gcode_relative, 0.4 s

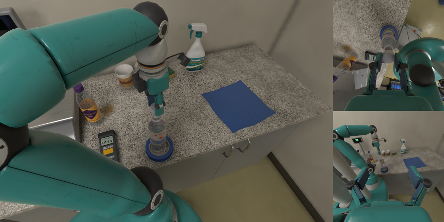R 311 -111 456, -6 99 -12, 99 5 -12, 96. L 155 386 276, 0 0 -100, 23 -97 0, 31. Camera 84 72 659, 20 59 -78, 95 -32 0

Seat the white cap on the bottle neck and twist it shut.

T2 G91 G1 X-2.0 Y-0.7 Z-18.6 A0.0 B0.0 C0.0 S20.4
